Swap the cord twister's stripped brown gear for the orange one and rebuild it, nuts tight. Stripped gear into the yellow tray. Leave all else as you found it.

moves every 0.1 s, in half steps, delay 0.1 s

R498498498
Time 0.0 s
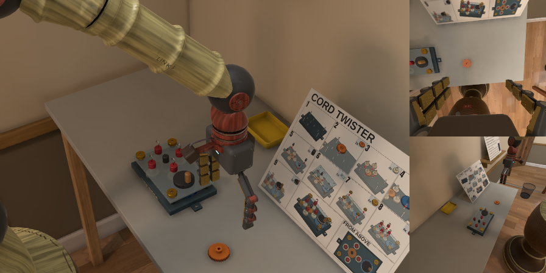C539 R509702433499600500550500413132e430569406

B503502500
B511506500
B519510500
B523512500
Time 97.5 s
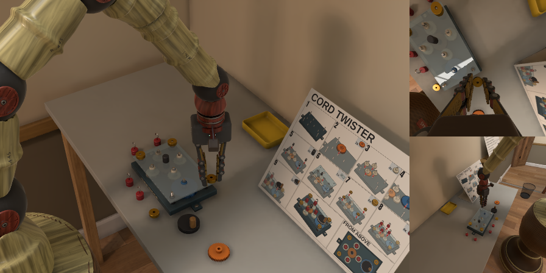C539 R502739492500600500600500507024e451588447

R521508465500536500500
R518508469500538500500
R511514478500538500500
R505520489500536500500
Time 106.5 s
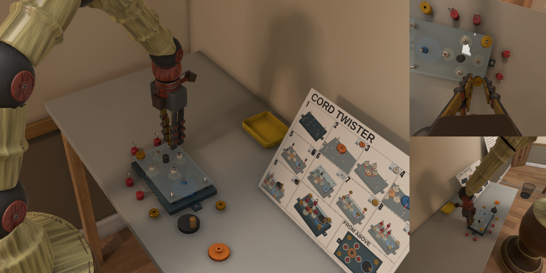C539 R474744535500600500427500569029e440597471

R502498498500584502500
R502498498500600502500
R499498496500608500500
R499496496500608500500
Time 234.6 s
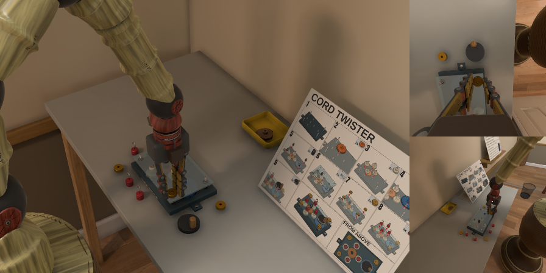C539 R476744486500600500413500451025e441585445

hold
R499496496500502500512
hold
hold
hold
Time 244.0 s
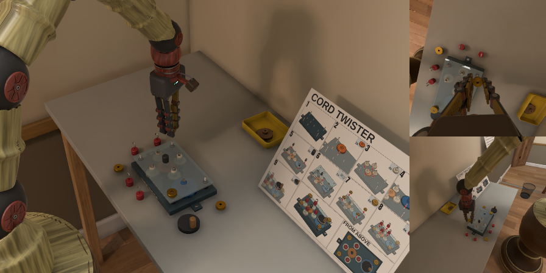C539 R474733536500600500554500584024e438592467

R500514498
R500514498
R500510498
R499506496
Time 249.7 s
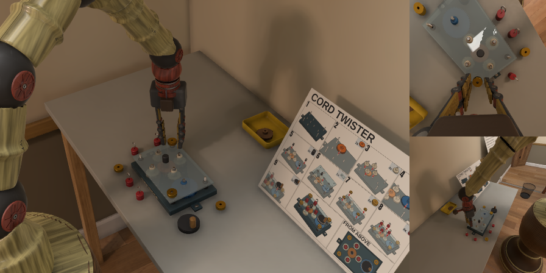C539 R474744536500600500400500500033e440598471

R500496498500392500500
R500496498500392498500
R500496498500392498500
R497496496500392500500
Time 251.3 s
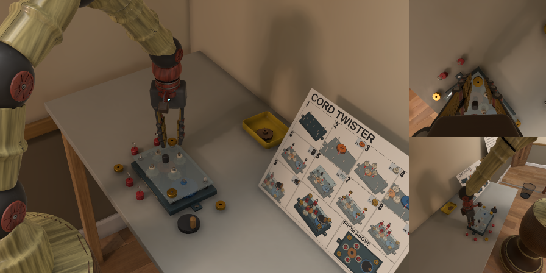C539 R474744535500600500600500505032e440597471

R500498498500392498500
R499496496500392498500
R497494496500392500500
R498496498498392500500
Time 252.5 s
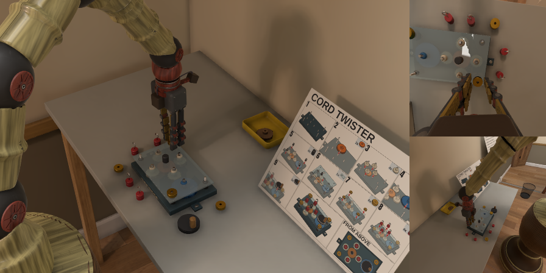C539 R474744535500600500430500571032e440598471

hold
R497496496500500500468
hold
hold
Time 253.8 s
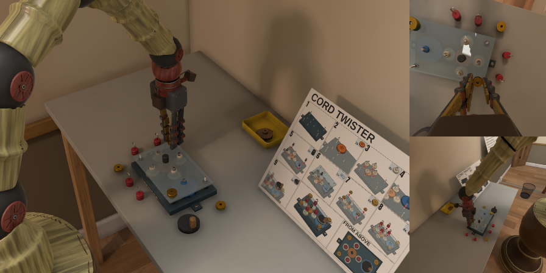C539 R474744535500600500427500568024e440598471

R500496498500586500500
R500498498500600502500
R500498498502606502500
R500498498502608502500
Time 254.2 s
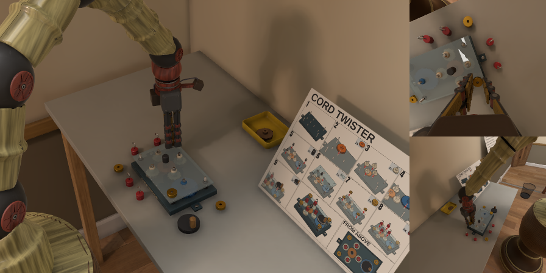C539 R474744536500600500484500599024e440598471

R499496496502610500500
R499496496500610500500
R499496496500608502500
R499496496502608502500
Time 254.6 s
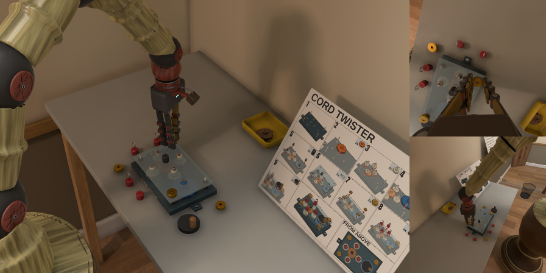C539 R474744536501600500561500579024e440598471

R499496496502610502500
R497498496500610502500
R497498496500608502500
R497496496500608502500
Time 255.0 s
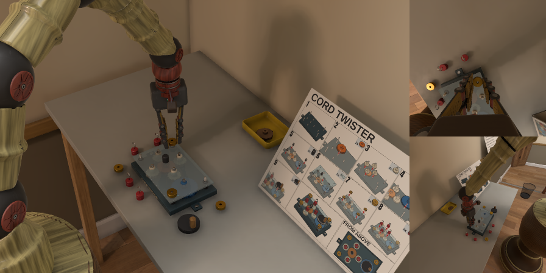C539 R475744536500600500599500511024e440598471

R497496496500610502500
R497498496500610502500
R497498496502608502500
R497498496502608502500
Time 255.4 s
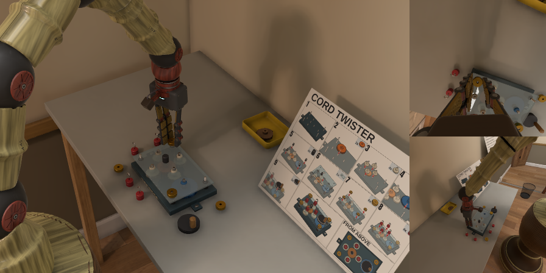C539 R475744536501600500576499435024e440598471

R497498496503610504500
R497498496503610504500
R498496498502608502500
R498496498502608502500
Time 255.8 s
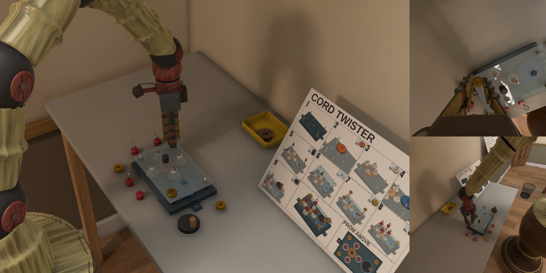C539 R475744535500600500505500400024e440598471

R498496498502610502500
R498496498502610502500
R498496498502608502500
R498496498502608502500
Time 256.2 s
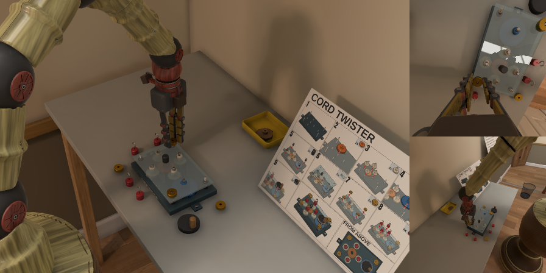C539 R475744535500600500431500427024e440598471

R498496498502610502500
R498496498500608502500
R498496498500594502500
R498496498500572500510
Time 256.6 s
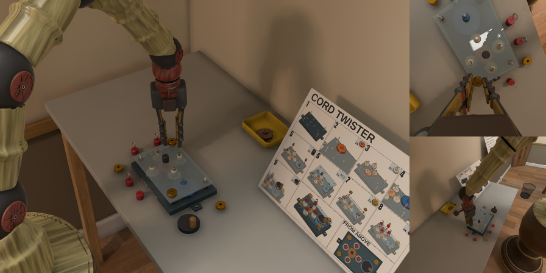C539 R474744535500600500400500498024e440598471

R498496498500538500508
R500496498500504500500
R500496498500470500500
R500496498500440500500
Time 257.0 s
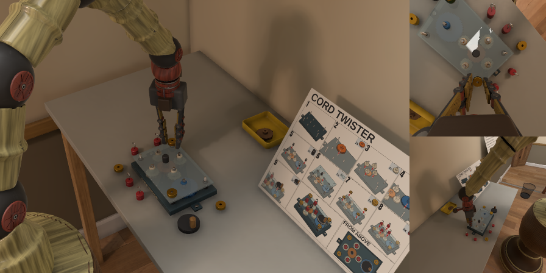C539 R474744536501600500402501518030e440598471

R499496496500416500500
R499496496500400500500
R499498496500392500500
R500498498500392500500
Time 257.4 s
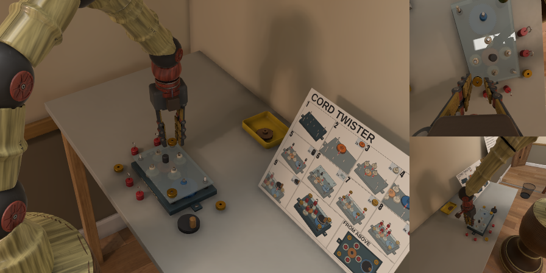C539 R474744535500600500411500455032e440598471

R500496498500392500500
R500496498500392498500
R499496496500392498500
R497496496500392500500
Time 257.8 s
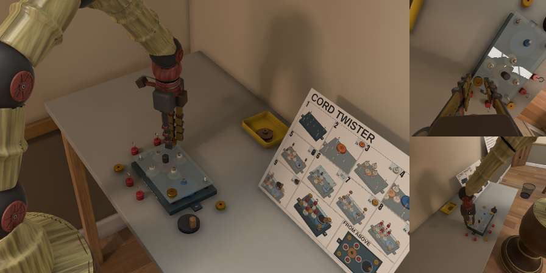C539 R474744535500600500471500404032e440598471

R500496498500392500500
R500496498500390498500
R500496498500390498500
R498496498500392498500
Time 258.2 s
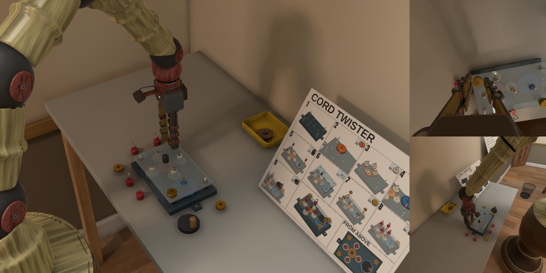C539 R474744535500600500550500413032e440598471

R500496498500392498500
R499496496500392500500
R499496496500392500500
R500496498500392498500
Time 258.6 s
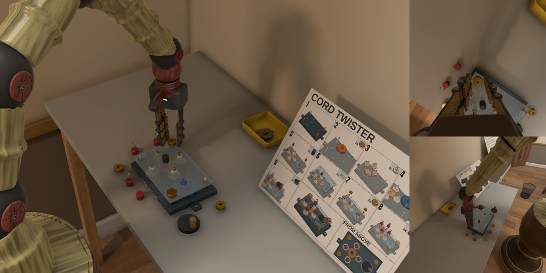C539 R474744535500600500597500475032e440598471

R500496498500392498500
R498496498500392498500
R499496496500392498500
R499496496500392498500
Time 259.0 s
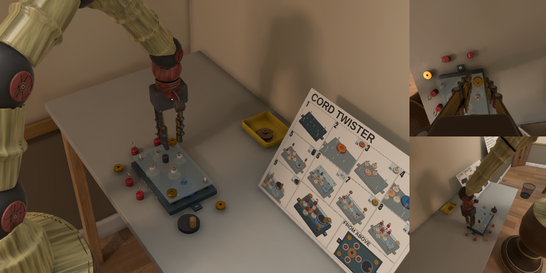C539 R474744536500600500585500553032e440598471

R500496498500392498500
R498498498500392498500
R498498498500392500500
R500496498500392500500
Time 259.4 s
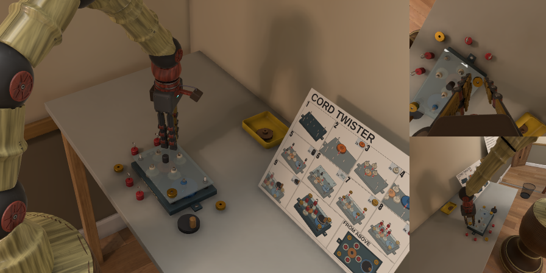C539 R474744535500600500521500598032e440598471

R502494498500392498500
R499496496500394498500
R497496496500406498500
R497496496500426500500
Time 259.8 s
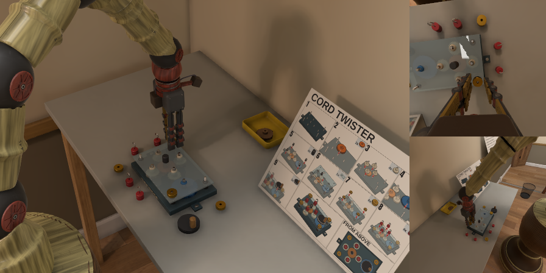C539 R474744535500600500445500584032e440598471

R500496498500458500500
hold
R500496498500498500500
R497496496500500500468
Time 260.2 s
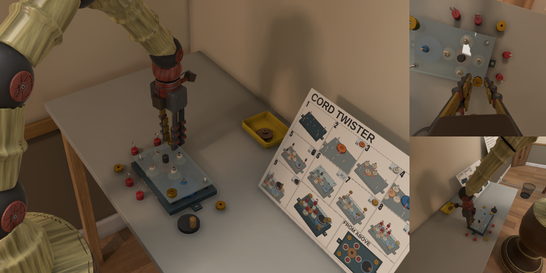C539 R474744536500600500425500566032e440598471

hold
hold
R500496498
hold
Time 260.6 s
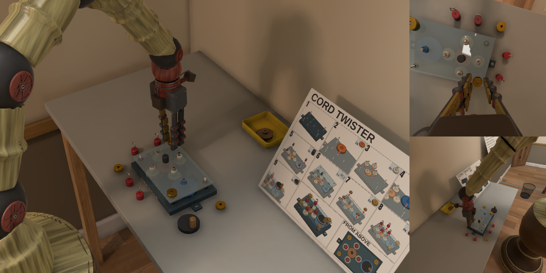C539 R474744535500600500425500566028e440598471

hold
hold
hold
hold
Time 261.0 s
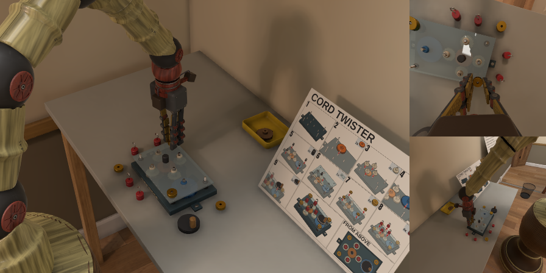C539 R474744535500600500425500566024e440598471

hold
R500496498502530500500
R500496498502562500500
R500496498500586500500
R500496498500600502500
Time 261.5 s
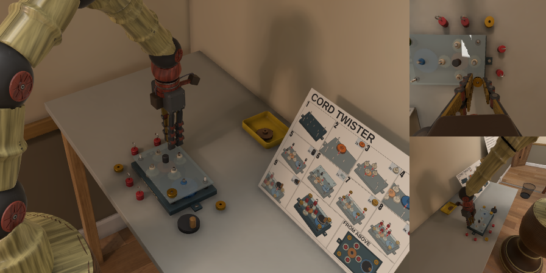C539 R474744535500600500448500586024e440598471

R500496498502606502500
R500496498502608502500
R500496498502610502500
R499496496502610502500
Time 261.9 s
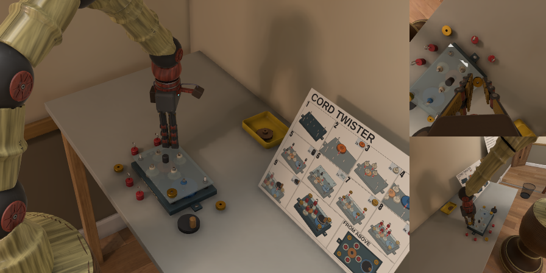C539 R474744536500600500524500597024e440598471

R499498496502608500500
R499498496500608500500
R499498496500610502500
R499498496502610502500
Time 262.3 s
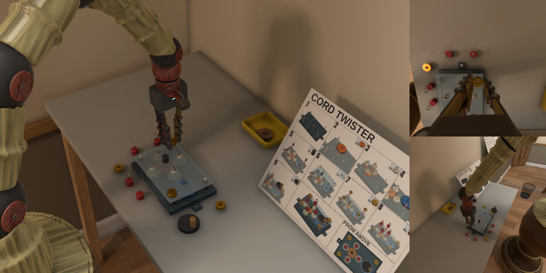C539 R474744536500600500587500549024e440598471

R499498496500608502500
R497498496500608502500
R497498496500610502500
R497498496500610502500
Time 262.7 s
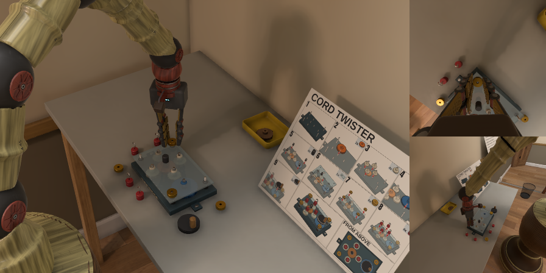C539 R475744536500600500596500471024e440598471

R497498496500608502500
R497498496502608502500
R497498496502608502500
R497498496502610502500
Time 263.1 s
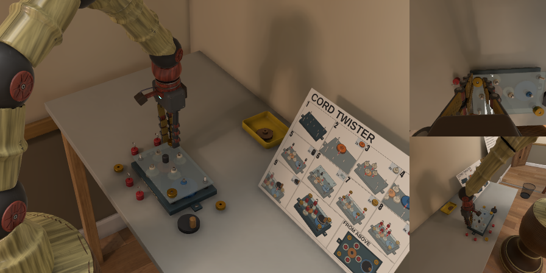C539 R475744536501600500545500410024e440598471

R497498496502610502500
R497498496502608502500
R498498498502608502500
R498498498502610502500
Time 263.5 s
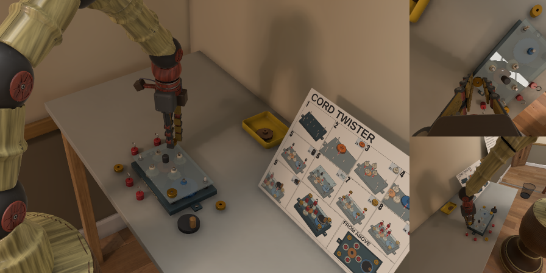C539 R475744535501600500466500406024e440598471

R498498498502610502500
R498498498502608502500
R498498498502608502500
R498498498502606502500
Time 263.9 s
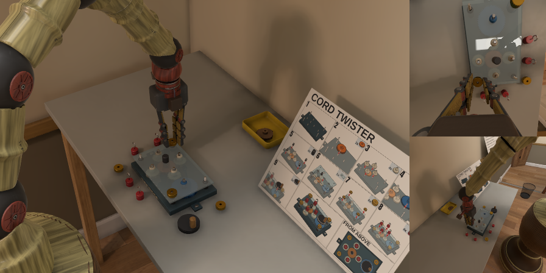C539 R475744535500600500408500460024e440598471

R498498498502594502500
R498498498500574502510
R498498498500540500508
R498498498500504500500
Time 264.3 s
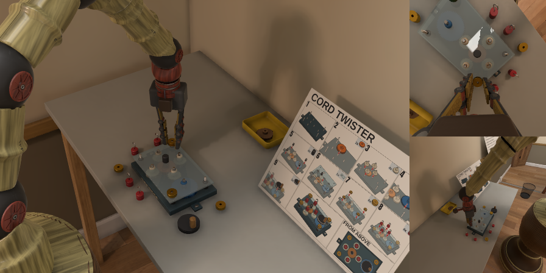C539 R474744535500600500402500521024e440598471

R500496498500468500500
R500496498500440500500
R500494498500416500500
R500496498500400500500
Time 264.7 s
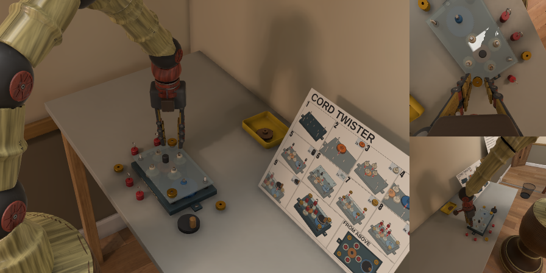C539 R474744535500600500400500492034e440598471

R500496498500392500500
R500496498500392500500
R500496498500392498500
R500496498500392498500
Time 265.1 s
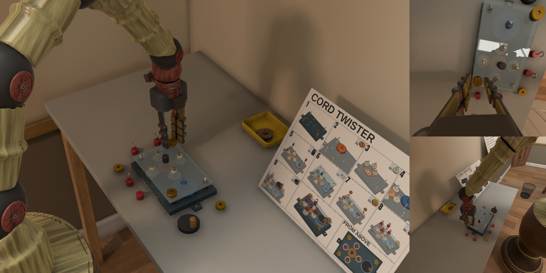C539 R474744536500600500436500423032e440598471

R497496496500392500500
R499496496500392500500
R500496498500392498500
R500496498500392498500
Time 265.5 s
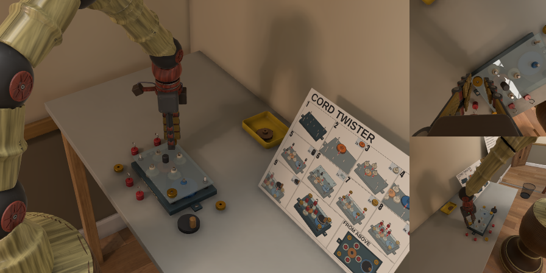C539 R474744535500600500511500401032e440598471

R500496498500390498500
R499496496500390500500
R499496496500392500500
R500496498500392498500
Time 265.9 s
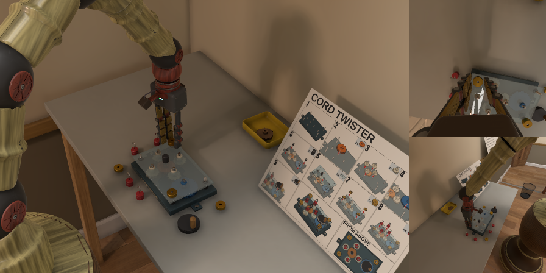C539 R474744535500600500580500439032e440598471

R500496498500392498500
R498496498500392498500
R500496498500392498500
R500496498500392498500
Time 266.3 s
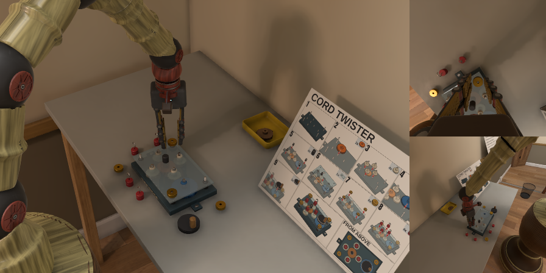C539 R474744535500600500599500515032e440598471

R500496498500392498500
R499496496500392498500
R497496496500392500500
R498496498500392500500
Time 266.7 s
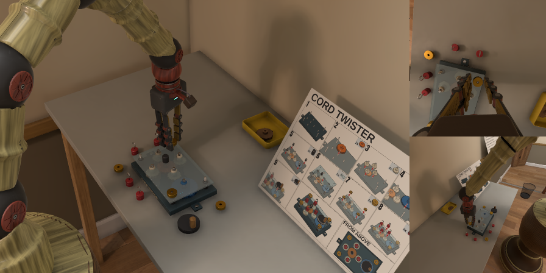C539 R474744535500600500557500582032e440598471

R500496498500392498500
R500496498500392498500
R499496496500392498500
R499496496500394498500
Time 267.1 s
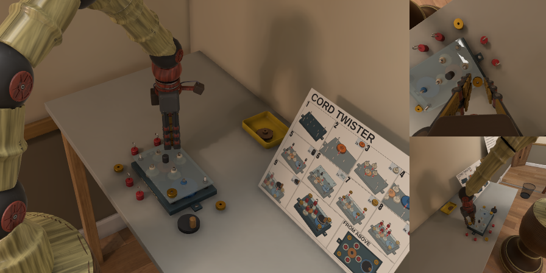C539 R474744536500600500481500598032e440598471

R499496496500406498500
R498496498500426500500
R498496498500458500500
R500496498
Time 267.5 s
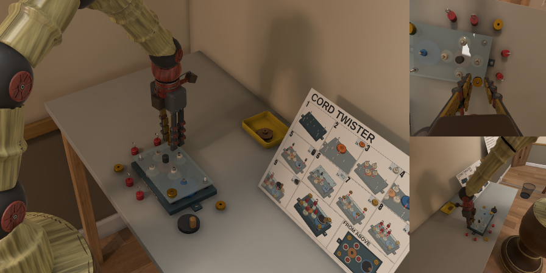C539 R474744535500600500427500568032e440598471

hold
R500496498500500500468
hold
hold
hold
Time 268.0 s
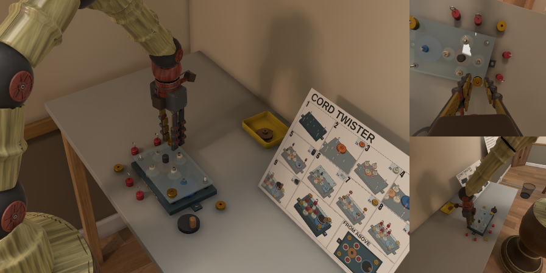C539 R474744536500600500425500566032e440598471

hold
R499496496
hold
hold
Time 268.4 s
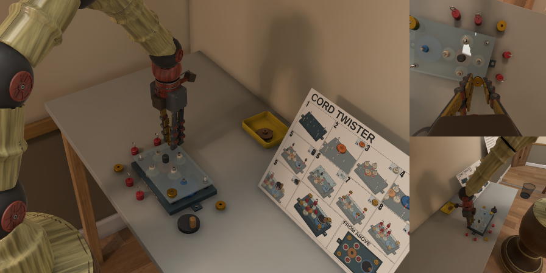C539 R474744536500600500425500566025e440598471

hold
hold
R499496496500528500500
R499496496500560500500
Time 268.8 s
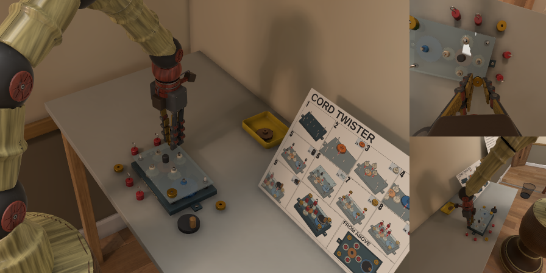C539 R474744536500600500427500568024e440598471

R497496496500584502500
R497496496502598502500
R497496496502604502500
R497496496502604502500
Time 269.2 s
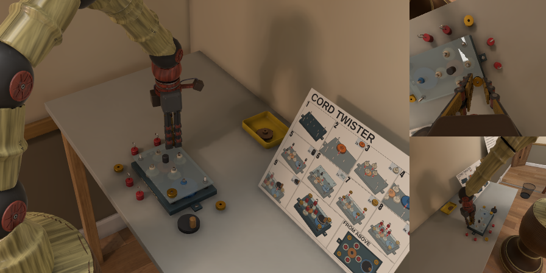C539 R474744536500600500482500598024e440598471

R497496496500604502500
R497496496500606502500
R497496496502606502500
R497496496502606502500
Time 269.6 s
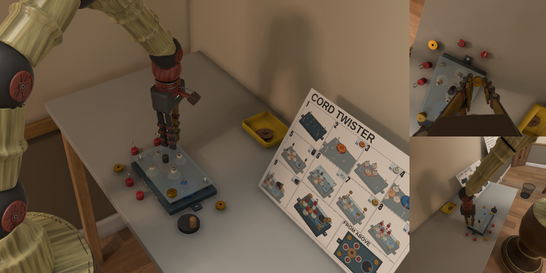C539 R475744536501600500557500582024e440598471

R497496496500606502500
R497498496500606502500
R497498496500604502500
R497498496502604502500
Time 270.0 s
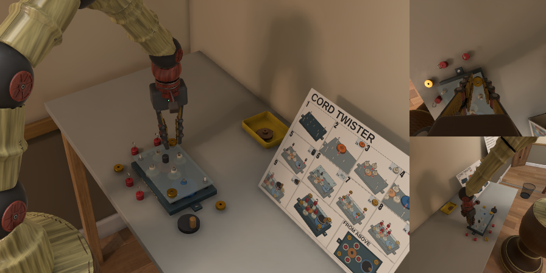C539 R475744536501600500598499518024e440598471

R497498496502606502500
R497498496502606502500
R498498498501606504500
R498498498503606504500
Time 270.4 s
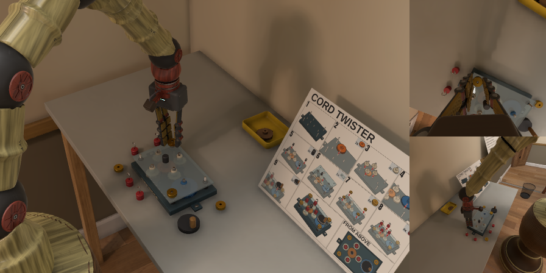C539 R475744535501600500582499443024e439598471

R498498498502606502500
R498498498502606502500
R498496498500606502500
R500496498500608502500
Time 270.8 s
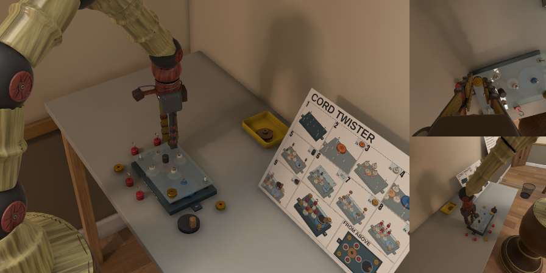C539 R475744535500600500519500402025e440598471

R498496498502606502500
R500496498502604500500
R498496498502592500500
R500496498502574500500
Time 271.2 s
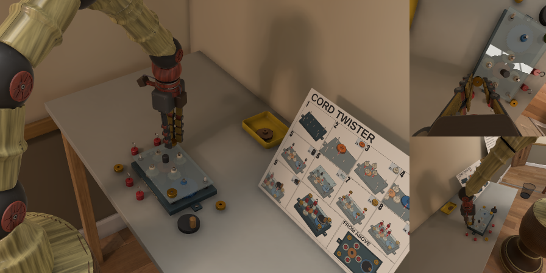C539 R474744535500600500446500416025e440598471

R498496498500542502500
R500496498500516500500
hold
hold
